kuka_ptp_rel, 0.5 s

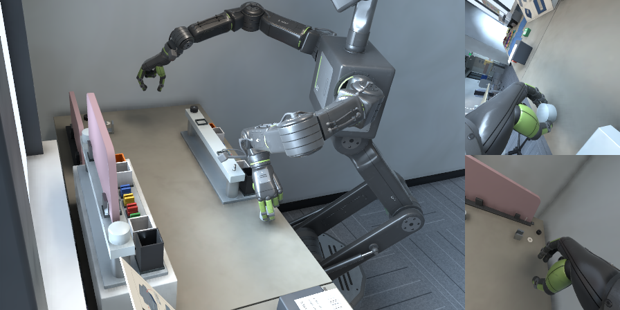R joints 102 32 -114 70 76 -51 53, 671 -220 163, 0 0 -100, 100 -9 0, 38, tips 15 20 124, 24 74 125, 7 74 125, -10 41 66, -22 39 59. L joints 97 50 -129 124 82 -98 165, 276 310 32, -30 -4 -95, 9 -100 1, 34, tips 15 -22 124, 24 -70 125, 6 -71 125, -10 -40 60, -21 -39 54. Torso joints 358. Base. Camera 508 1351 879, -9 -84 -53, -99 4 10

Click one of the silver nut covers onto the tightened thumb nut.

R: PTP_REL {A1 0.06, A2 -0.06, A3 0.09, A4 -0.23, A5 0.25, A6 -0.10, A7 -0.31}
L: PTP_REL {A1 13.15, A2 -4.68, A3 6.80, A4 3.90, A5 14.24, A6 -8.30, A7 -3.68}
L: GRIP(18.8)
L: SET_ring({ring_x 0.1, ring_y -0.8, ring_z -1.4})
L: SET_little({little_x -0.5, little_y -1.0, little_z -0.8})
SET_torso({t1 -1.7})
